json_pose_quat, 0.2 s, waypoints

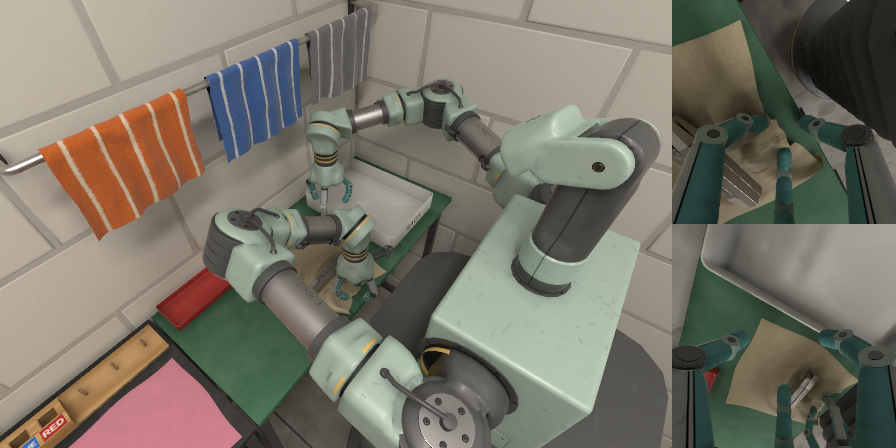R 554 -203 931, 0 -1 -100, -100 0 0, 84, tips 0 -50 147, 43 25 147, -43 25 146. L 352 -64 836, -3 0 -100, -100 0 3, 40, tips 0 28 147, 24 -14 146, -25 -14 147. Base. Camera 49 362 1625, 45 -53 -72, -78 -62 -3
{"right": {"position": [0.554, -0.203, 0.931], "rotation": [0.000, 0.706, -0.709, 0.004], "gripper": 0.084, "thumb": [0.000, -0.050, 0.147], "index": [0.043, 0.025, 0.147], "middle": [-0.043, 0.025, 0.146]}, "left": {"position": [0.352, -0.064, 0.836], "rotation": [0.011, 0.708, -0.706, -0.012], "gripper": 0.040, "thumb": [0.000, 0.028, 0.147], "index": [0.024, -0.014, 0.146], "middle": [-0.025, -0.014, 0.147]}, "base": [0.000, 0.000, 0.000]}

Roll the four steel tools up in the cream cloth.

{"right": {"rotation": [0.001, 0.708, -0.706, 0.001], "gripper": 0.085, "index": [0.044, 0.025, 0.147]}, "left": {"position": [0.349, -0.064, 0.834], "rotation": [0.011, 0.708, -0.706, -0.013], "gripper": 0.062, "thumb": [0.000, 0.035, 0.147], "index": [0.038, -0.022, 0.147], "middle": [-0.036, -0.020, 0.147]}}
